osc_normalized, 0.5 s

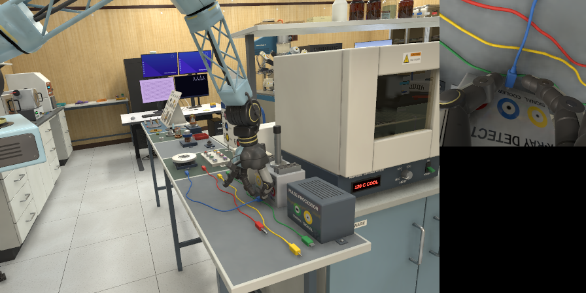R 737 -180 889, 14 0 -99, -2 100 -1, 26, tips 0 -26 176, 30 123 159, 0 23 178, -30 124 157. Camera 99 -828 1308, 59 76 -27, 78 -62 -8

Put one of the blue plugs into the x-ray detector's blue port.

[0.003, -0.003, -0.060, 0.005, 0.006, 0.014, 0.77, 0.000, 0.026, 0.000, 0.000, 0.000, 0.000, 0.000, -0.032, 0.000, 0.000, 0.000, 0.000]
